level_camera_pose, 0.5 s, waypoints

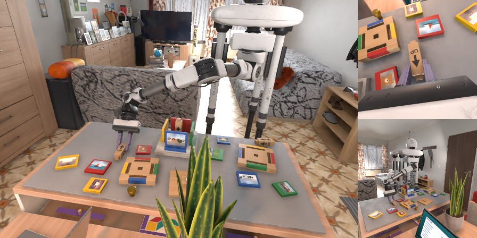R -224 541 764, -9 73 -68, -99 0 13, 27. Base. Camera 568, 1 46 89, 100 -3 0
R444635441491573432401500513027 B500500500

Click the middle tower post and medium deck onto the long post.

R455622435489580441401491506000
